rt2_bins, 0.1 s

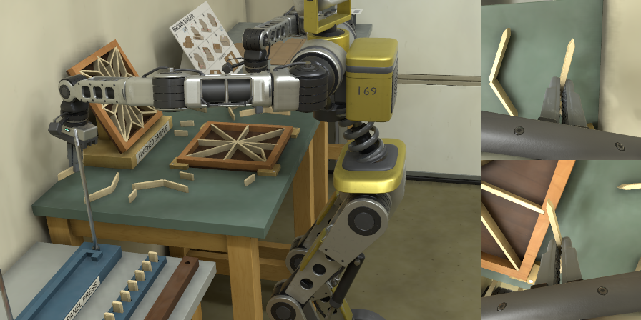R 282 -185 64, 1 0 -100, 59 -80 0, 5. L 645 260 64, 15 6 -99, 94 -31 12, 5. Base. Camera -248 1648 815, 28 -86 -43, -96 -28 -6

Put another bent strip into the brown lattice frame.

0 128 146 126 129 127 157 255 128 128 128 128 128 128 255 128 128 128
